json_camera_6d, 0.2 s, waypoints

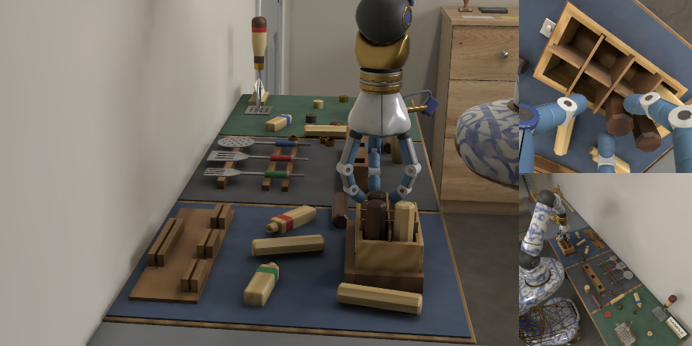R 170 25 1186, 0 95 32, -5 32 -95, 41, tips 0 -29 146, 24 15 146, -24 15 146. Base. Camera 512, 0 -95 -32
{"arm": {"position": [0.170, 0.025, 1.186], "rotation": [0.999, 0.013, -0.052, -0.053, 0.318, -0.946], "gripper": 0.041, "thumb": [0.000, -0.029, 0.146], "index": [0.024, 0.015, 0.146], "middle": [-0.024, 0.015, 0.146]}, "base": [0.000, 0.000, 0.000]}

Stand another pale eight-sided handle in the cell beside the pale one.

{"arm": {"position": [0.170, 0.005, 1.178], "rotation": [0.999, 0.013, -0.052, -0.054, 0.318, -0.946], "gripper": 0.045, "thumb": [0.000, -0.031, 0.146], "index": [0.027, 0.015, 0.147], "middle": [-0.026, 0.015, 0.147]}, "base": [0.000, 0.000, 0.000]}
